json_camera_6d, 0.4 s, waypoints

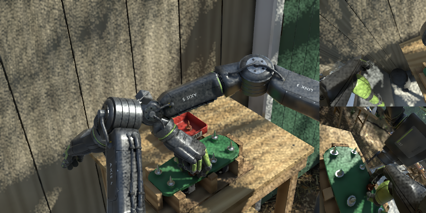R 90 174 1161, 7 81 58, 95 12 -30, 31, tips 15 24 124, 24 69 125, 6 70 125, -10 40 66, -21 39 59. L -140 138 951, 6 81 59, 85 27 -46, 96, tips 15 12 123, 21 -106 124, 4 -106 125, -13 -107 122, -28 -104 102. Base. Camera 918, -6 -81 -59
{"right": {"position": [0.090, 0.174, 1.161], "rotation": [0.315, -0.569, 0.760, 0.946, 0.125, -0.298], "gripper": 0.031, "thumb": [0.015, 0.024, 0.124], "index": [0.024, 0.069, 0.125], "middle": [0.006, 0.070, 0.125], "ring": [-0.010, 0.040, 0.066], "little": [-0.021, 0.039, 0.059]}, "left": {"position": [-0.140, 0.138, 0.951], "rotation": [0.526, -0.523, 0.670, 0.848, 0.269, -0.456], "gripper": 0.096, "thumb": [0.015, 0.012, 0.123], "index": [0.021, -0.106, 0.124], "middle": [0.004, -0.106, 0.125], "ring": [-0.013, -0.107, 0.122], "little": [-0.028, -0.104, 0.102]}, "base": [0.000, 0.000, 0.000]}

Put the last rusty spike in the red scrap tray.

{"right": {"position": [0.090, 0.176, 1.161], "rotation": [0.929, -0.264, 0.257, 0.362, 0.523, -0.772], "gripper": 0.031, "thumb": [0.015, 0.024, 0.124], "index": [0.024, 0.069, 0.125], "middle": [0.006, 0.069, 0.125], "ring": [-0.010, 0.040, 0.066], "little": [-0.021, 0.039, 0.059]}, "left": {"position": [-0.140, 0.138, 0.950], "rotation": [0.526, -0.524, 0.670, 0.848, 0.268, -0.456], "gripper": 0.096, "thumb": [0.015, 0.012, 0.123], "index": [0.021, -0.106, 0.124], "middle": [0.004, -0.106, 0.125], "ring": [-0.013, -0.107, 0.122], "little": [-0.028, -0.104, 0.102]}, "base": [-0.001, -0.001, 0.000]}
